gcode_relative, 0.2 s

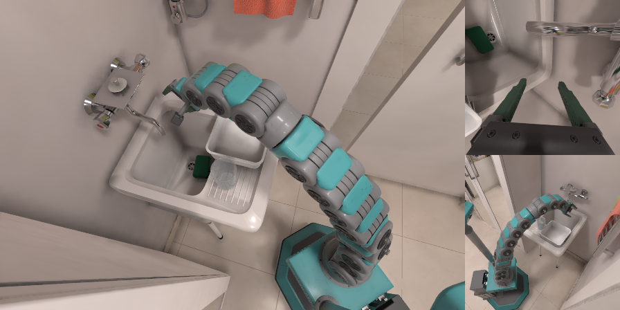R 688 298 904, 64 27 -72, 60 41 69, 68. Camera 177 336 1466, 42 -16 -89, -47 -88 -6

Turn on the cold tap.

G91 G1 X10.4 Y-0.3 Z44.6 A3.3 B-7.2 C-0.1 S67.8
